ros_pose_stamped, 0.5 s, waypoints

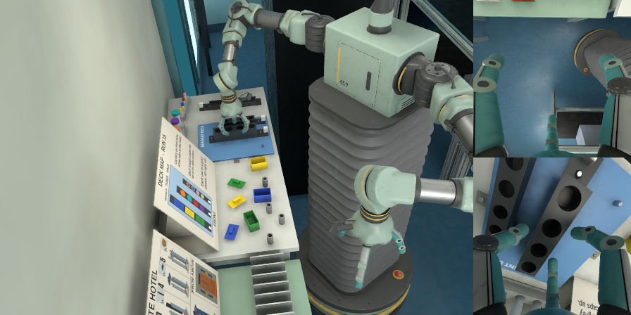R 287 -446 67, -5 -1 -100, 53 85 -3, 69, tips 0 -47 147, 34 21 146, -34 21 146. L 455 381 270, 0 0 -100, 0 -100 0, 142, tips 0 82 147, 71 -41 147, -71 -41 147. Base. Camera 962 723 1136, -36 -64 -67, -81 57 -11
right_pose: {position: {x: 0.2871, y: -0.4460, z: 0.0675}, orientation: {x: -0.275, y: -0.961, z: 0.010, w: 0.025}}
right_gripper: {position: 0.0686}
right_thumb: {thumb_x: 0.0000, thumb_y: -0.0474, thumb_z: 0.1468}
right_index: {index_x: 0.0337, index_y: 0.0206, index_z: 0.1458}
right_middle: {middle_x: -0.0339, middle_y: 0.0210, middle_z: 0.1460}
left_pose: {position: {x: 0.4554, y: 0.3815, z: 0.2700}, orientation: {x: 1.000, y: 0.000, z: -0.001, w: 0.000}}
left_gripper: {position: 0.1421}
left_thumb: {thumb_x: 0.0000, thumb_y: 0.0820, thumb_z: 0.1466}
left_index: {index_x: 0.0711, index_y: -0.0410, index_z: 0.1465}
left_middle: {middle_x: -0.0711, middle_y: -0.0411, middle_z: 0.1465}
base: {forward: 0.0000, left: 0.0000, turn_left: 0.000}

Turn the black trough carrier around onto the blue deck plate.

right_pose: {position: {x: 0.2867, y: -0.4455, z: 0.1231}, orientation: {x: -0.275, y: -0.961, z: 0.010, w: 0.026}}
right_gripper: {position: 0.0719}
right_thumb: {thumb_x: 0.0000, thumb_y: -0.0448, thumb_z: 0.1472}
right_index: {index_x: 0.0377, index_y: 0.0219, index_z: 0.1467}
right_middle: {middle_x: -0.0377, middle_y: 0.0222, middle_z: 0.1461}
left_pose: {position: {x: 0.4550, y: 0.3817, z: 0.2701}, orientation: {x: 1.000, y: 0.000, z: -0.001, w: 0.000}}
base: {forward: -0.0001, left: 0.0002, turn_left: 0.001}
